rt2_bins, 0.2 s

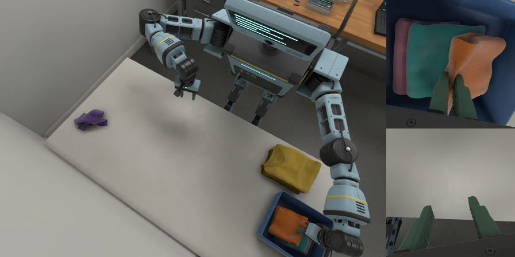R 368 -248 965, 1 1 -100, 26 -97 0, 50. L 641 480 895, -1 -27 -96, -2 -96 27, 8. Base. Camera 868 85 1898, -35 -21 -91, -53 85 1

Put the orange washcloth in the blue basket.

0 128 128 128 128 128 128 139 128 138 125 140 128 128 255 128 128 128
